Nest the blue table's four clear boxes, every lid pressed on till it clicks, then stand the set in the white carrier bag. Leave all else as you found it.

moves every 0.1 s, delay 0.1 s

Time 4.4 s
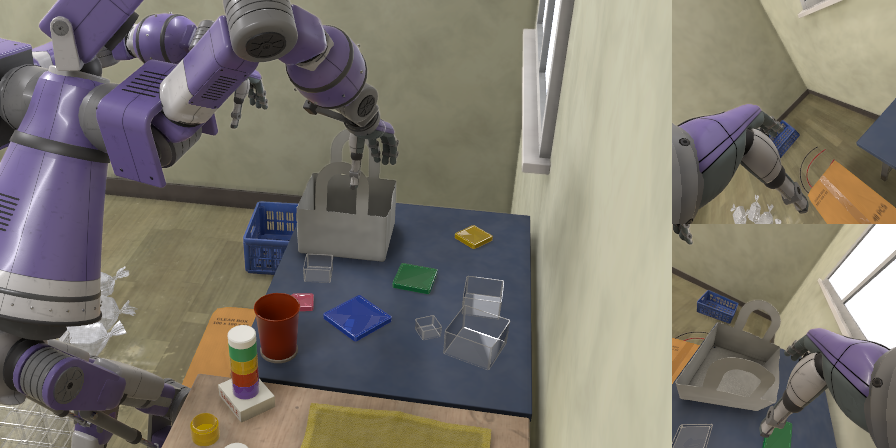C532 R515686603500600500546500589096t515488623i521606624m504606625r487607622e472589535 L451689676500600500454500411096t515512623i521394624m504394625r487393622e369651682

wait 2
Rr500498500
Ri501500500m501500500r500475500
Ri502500500m502500500r501445484
Rr502440459
Rr503461446
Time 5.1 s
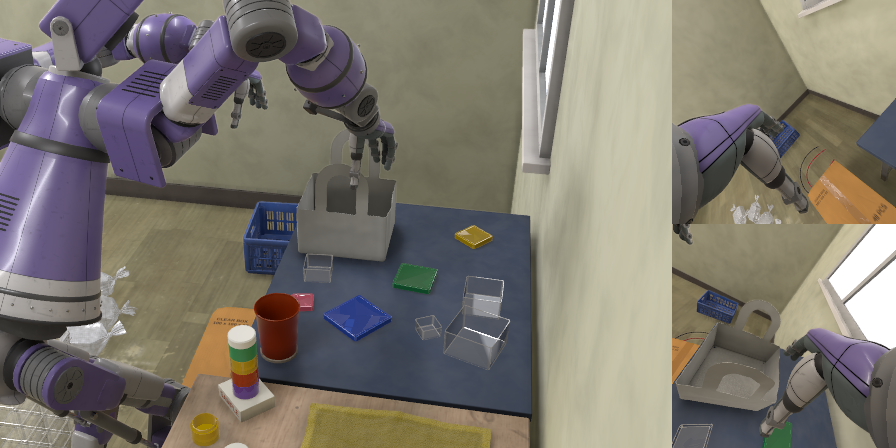C532 R515686603500600500546500589096t515488623i523605624m506606625r488554606e472589535 L451689676500600500454500411096t515512623i521394624m504394625r487393622e369651682

Ri501500500r502488463
Rr501498483
Rr500500495
R500499500r500499497 L500499500
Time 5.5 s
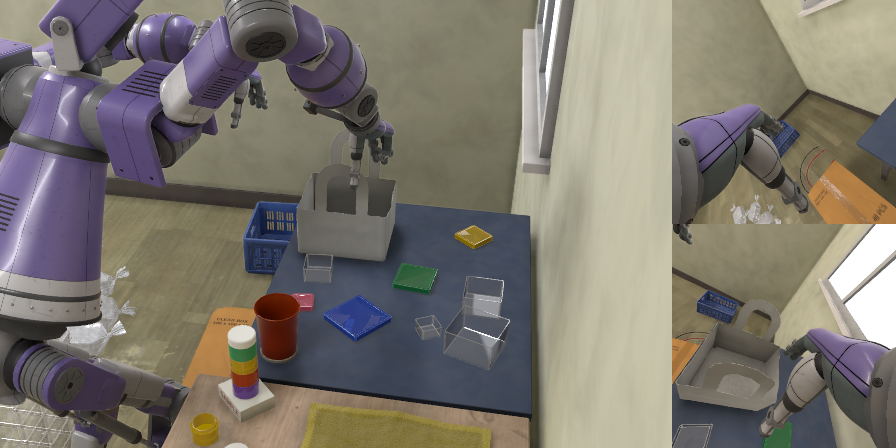C532 R515686603500600500546500589096t515488623i524605624m506606625r490540568e472589535 L451689676500600500454500411096t515512623i521394624m504394625r487393622e369651682

R500493500e498490505 L500493500e503514496
R500484500e497479508 L500483500e505522491
R500477500501500499500e496472509 L500477500501500500500e507518487
R500475500e496471508 L500475500e508512485
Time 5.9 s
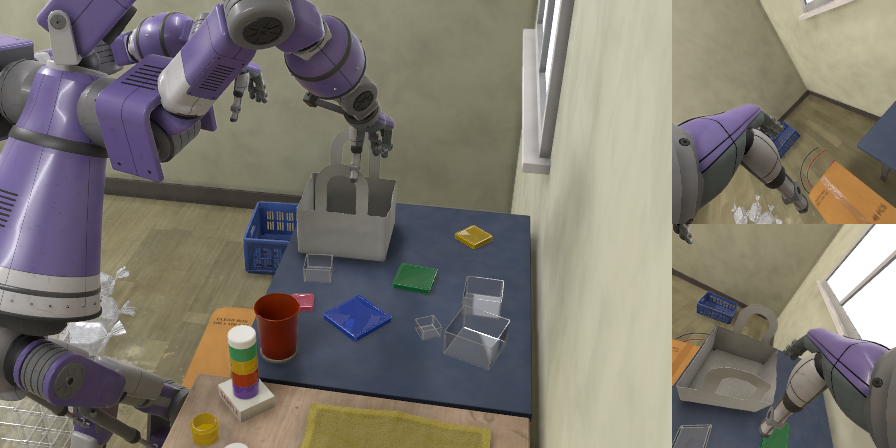C532 R514679603500600501546499589096t515488623i524605624m506606625r490540566e471582537 L451682676500600500454500411096t515512623i521394624m504394625r487393622e371657679

R500478499500500500500e498473508 L500478500e508511483
R500485500e503478508 L500486500e506511481
R500494500499500501500e503486508 L500496500499500500500e507517481
Le505516488
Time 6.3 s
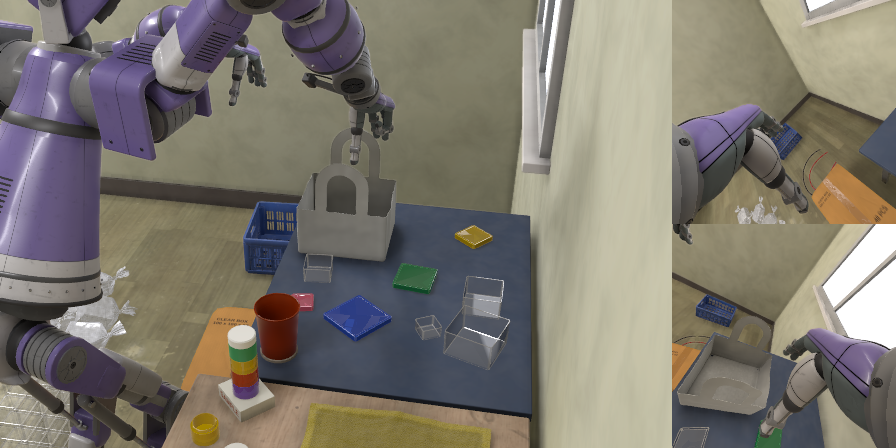C532 R515672603500600500546500589096t515488623i524605624m506606625r490540566e471572541 L451675676500600500454500411096t515512623i521394624m504394625r487393622e374662671

hold
hold
R500499500
Rt500502501i500496501m500498500
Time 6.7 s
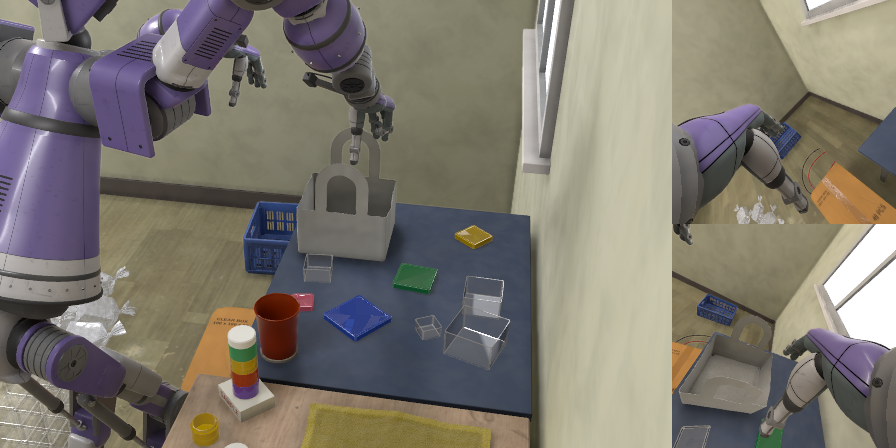C532 R514673603500600500546500589096t515488623i524605624m506606625r490540566e471572541 L451676676500600500454500411096t515512623i521394624m504394625r487393622e375664670

R502507496t500507501i500490501m500493500
R504515489t500511501i500486501m500488500
R506523479t500512501i500488500m500488500
R507527471t500512500i500489500m500488500
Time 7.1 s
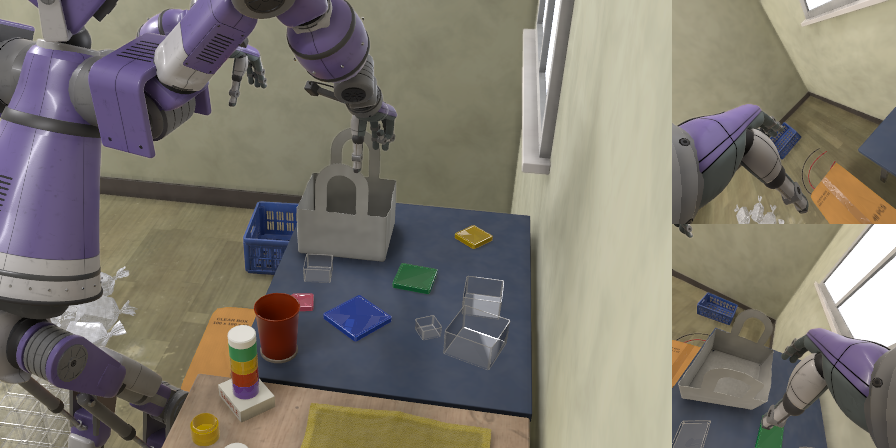C532 R516679598500600500546500589080t515498624i524591626m506595625r490540566e474577536 L451676676500600500454500411096t515512623i521394624m504394625r487393622e375664670

R504527464500498500500t500512500i500496500m500488500
R499525459500495499500t500505500i500496500m501495500
R491523458500491499500t500505500i500497500m501495500
R482521461500489500500t500507500i500496500r500500499
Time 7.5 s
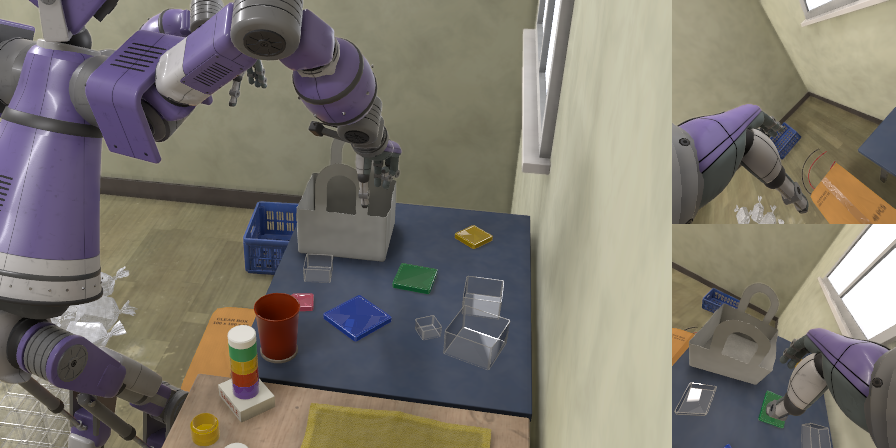C532 R516690581501600501539499592063t515508624i524585626m506586625r490540566e475587521 L451676676500600500454500411096t515512623i521394624m504394625r487393622e375664670

R474523467499488500500t499500500i500499500m500499500r499500500
R468525473499488500500t500504500i500498500m500497500r499500500
R465527480499487500500t500499500i500499500m500499500r500500501
R464529485500487500500i500499500
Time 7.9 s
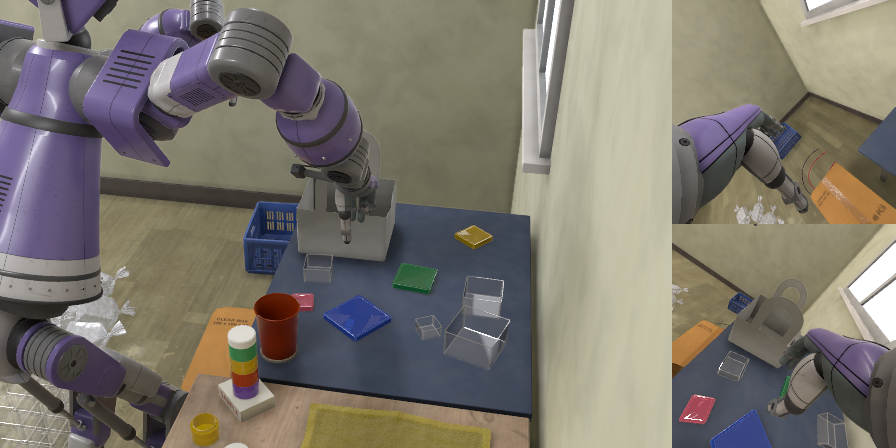C532 R503700569501600501522499598056t515512625i524583626m507583625r489540566e470596509 L451676676500600500454500411096t515512623i521394624m504394625r487393622e375664670

R463531489500488501500
R465532491499489501500i500501500
R469532493499490500500
R474531495500492500500
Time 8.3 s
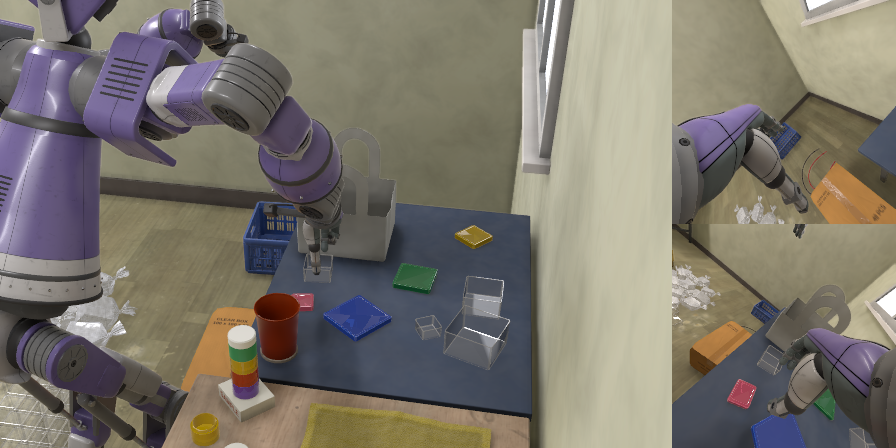C532 R488714565501600501505499600057t515511624i524583626m507583625r490540567e470606503 L451676676500600500454500411096t515512623i521394624m504394625r487393622e375664670

R483526497
R492518499
R497509500
hold
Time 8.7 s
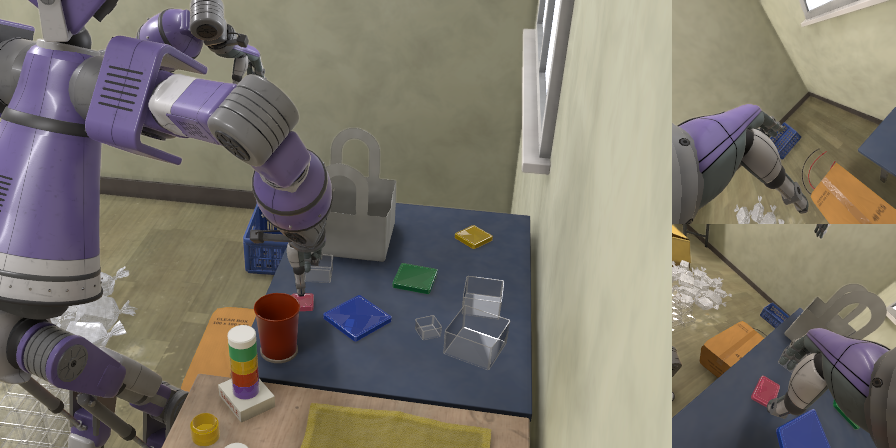C532 R483722565501600501502499600057t515511624i524583626m507583625r490540567e472613501 L451676676500600500454500411096t515512623i521394624m504394625r487393622e375664670

R500500500500499500500
hold
hold
R500507500500500501500
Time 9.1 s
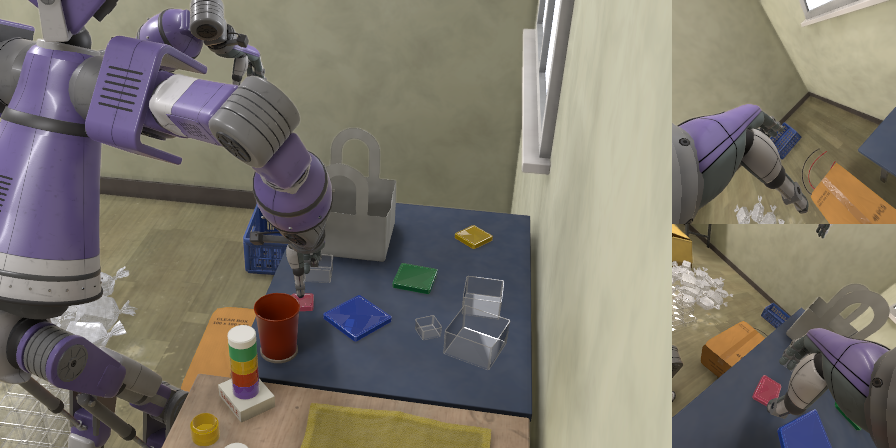C532 R483723564501600501501499600057t515511624i524583626m507583625r490540567e472613501 L451676676500600500454500411096t515512623i521394624m504394625r487393622e375664670

R499515500499499501500
R499520500
R500521500
R500517500
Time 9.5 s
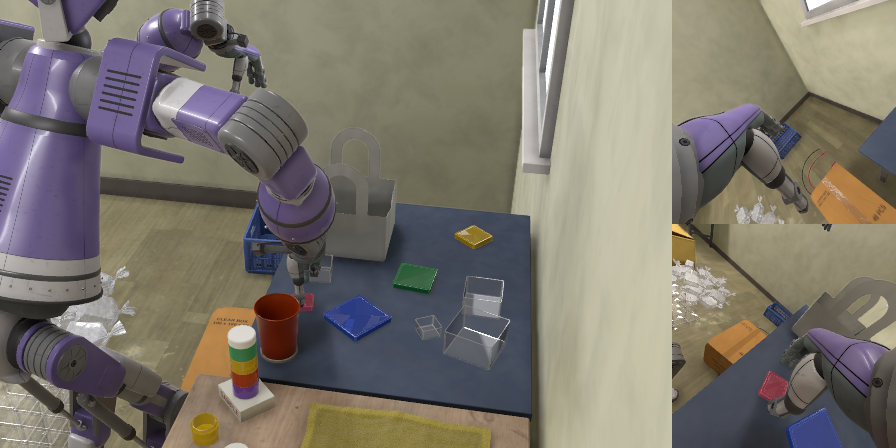C532 R482730565500600500500500600057t515511624i524583626m507583625r490540567e475620502 L451676676500600500454500411096t515512623i521394624m504394625r487393622e375664670

R500513500
R499509500
R500506500
hold
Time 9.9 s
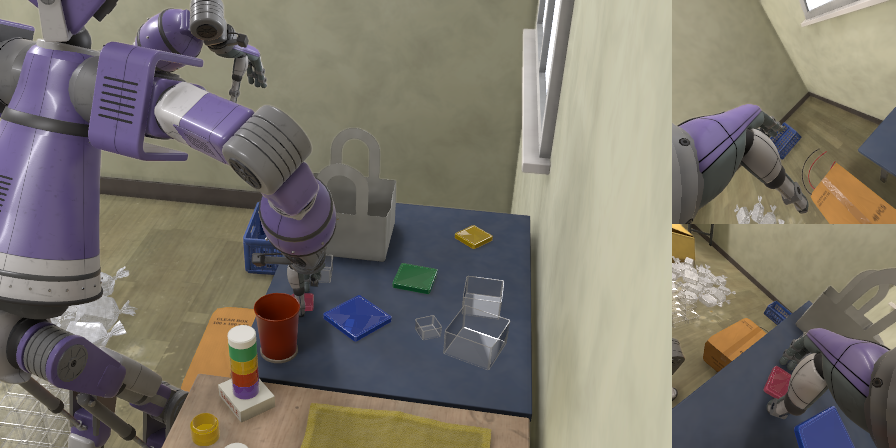C532 R482734565500600500500500600057t515510624i523583626m507582625r490540567e476624502 L451676676500600500454500411096t515512623i521394624m504394625r487393622e375664670

R500504499m500501500
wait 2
R500501499t500506500i500495500m500495500
R500498499t500511500i500489500m500489500
R500497500t500512500i500488500m500488500
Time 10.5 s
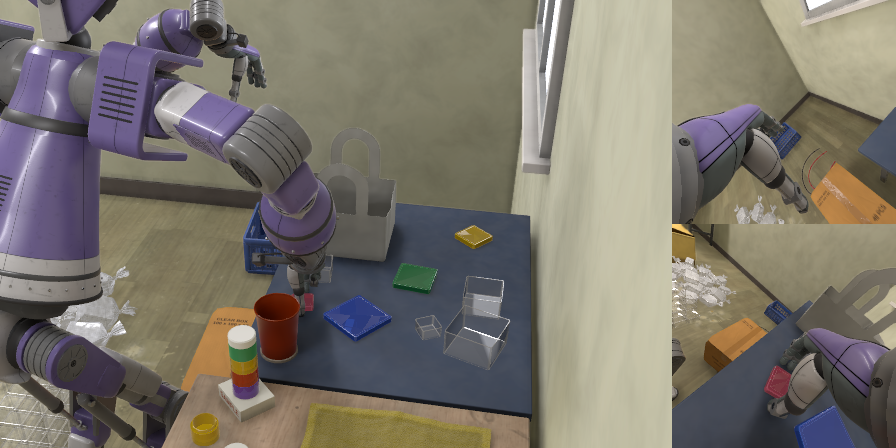C532 R482734564500600500500500600049t515515624i523579626m506578625r490540567e475623502 L451676676500600500454500411096t515512623i521394624m504394625r487393622e375664670

Rt500511500i500488500m500488500
Rt500498500i500498500m500501500
R500500500t501515497i499493499m499494498r500500498
Rt503533490i498486496m499487495r500500497
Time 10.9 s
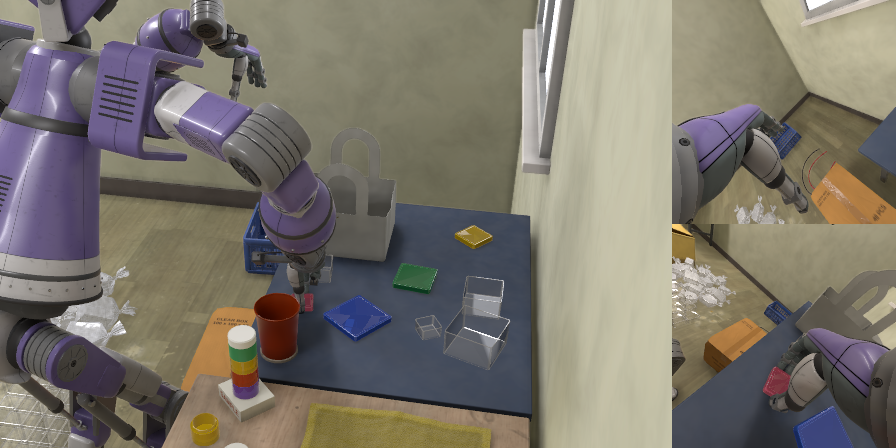C532 R482733565500600500500500600040t515518625i524572626m506573625r490540566e475623502 L451676676500600500454500411096t515512623i521394624m504394625r487393622e375664670

Rt505545482i498479493m499480492
Rt505542483r500500497
Rt505543482i498476492m499477491r500500497
hold
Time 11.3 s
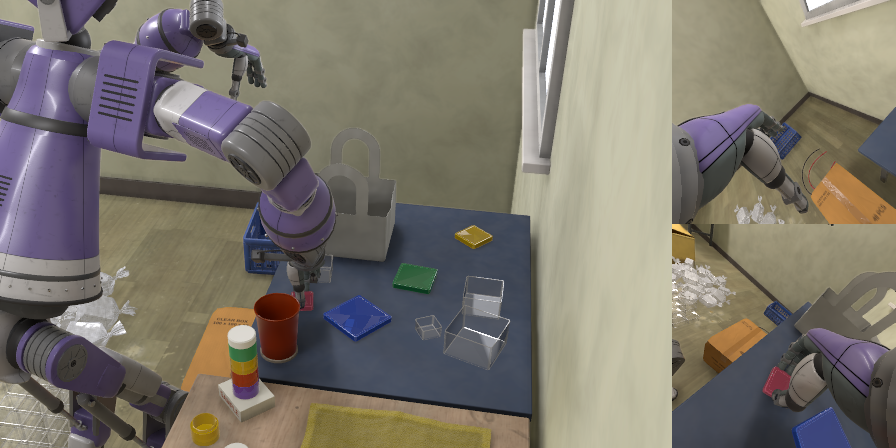C532 R482732565500600500500500600030t514525623i524570625m506570624r490540562e475622502 L451676676500600500454500411096t515512623i521394624m504394625r487393622e375664670

Rr500500497
R501500500i498480494m500481493
Rr500501497
R500501500
